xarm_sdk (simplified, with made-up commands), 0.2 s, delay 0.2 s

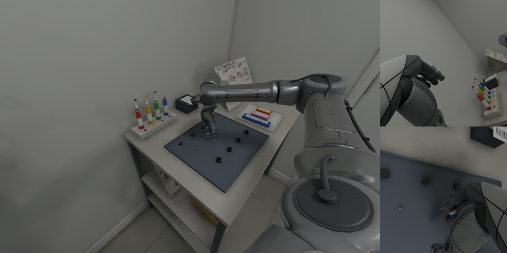R 568 -440 85, -52 2 -86, 82 -28 -50, 46, tips 14 20 134, 25 83 135, 7 81 136, -11 44 71. L 561 225 369, 42 -51 -75, -44 61 -66, 104, tips 9 10 133, 25 -112 135, 6 -113 135, -11 -113 131. Base. Head -32 37. Camera 129 -47 552, 67 -42 -61, -53 -85 0
right.set_servo_cartesian([568.2, -440.3, 84.7, -149.8, 7.7, 75.4])
right.set_gripper_position(375)
right.move_thumb(13.6, 20.2, 133.7)
right.move_index(25.2, 83.0, 135.4)
right.move_middle(7.0, 81.4, 135.5)
right.move_ring(-10.7, 43.8, 71.1)
left.set_servo_cartesian([561.3, 224.7, 369.3, -138.8, 1.9, -142.8])
left.set_gripper_position(850)
left.move_thumb(8.8, 10.0, 133.1)
left.move_index(24.9, -112.4, 134.9)
left.move_middle(6.5, -112.6, 135.3)
left.move_ring(-11.4, -113.2, 131.3)
base.move(0.0, 0.0, 0.0)
head.move(-32.1, 37.1)

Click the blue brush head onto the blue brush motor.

right.set_servo_cartesian([568.3, -440.3, 82.7, -149.8, 7.6, 75.4])
right.move_thumb(13.9, 20.2, 133.7)
right.move_index(25.2, 82.0, 135.4)
right.move_middle(7.4, 82.0, 134.7)
right.move_ring(-10.7, 43.8, 71.2)
left.set_servo_cartesian([561.1, 224.6, 369.4, -138.8, 1.9, -142.8])
left.move_thumb(8.8, 9.9, 133.1)
left.move_index(24.9, -112.5, 134.8)
head.move(-32.0, 37.1)
